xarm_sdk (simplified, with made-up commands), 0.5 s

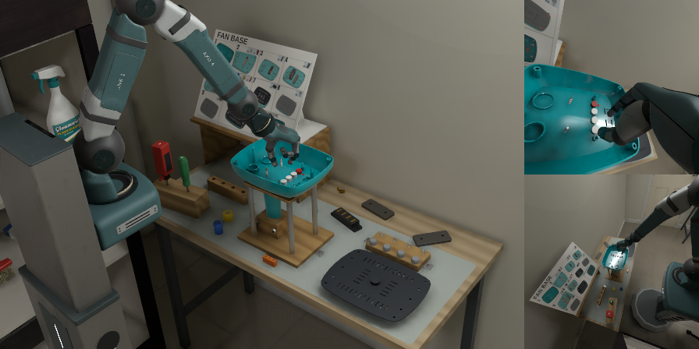R 502 -138 301, 1 14 -99, 86 -50 -6, 14, tips 16 27 124, 16 68 126, 6 43 73. Base. Camera -513 -1163 1194, 57 62 -54, 70 -71 -7
arm.set_servo_cartesian([501.8, -138.5, 301.0, -176.3, -7.0, 59.3])
arm.set_gripper_position(122)
arm.move_thumb(15.6, 26.6, 124.0)
arm.move_index(15.6, 67.8, 125.7)
arm.move_middle(5.9, 43.0, 73.0)
base.move(0.0, 0.0, 0.0)

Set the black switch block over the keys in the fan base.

arm.set_servo_cartesian([469.1, -170.8, 324.2, -176.8, -6.4, 55.2])
arm.set_gripper_position(583)
arm.move_thumb(15.6, -10.4, 123.7)
arm.move_index(15.5, 103.6, 124.4)
arm.move_middle(6.0, 43.2, 73.8)
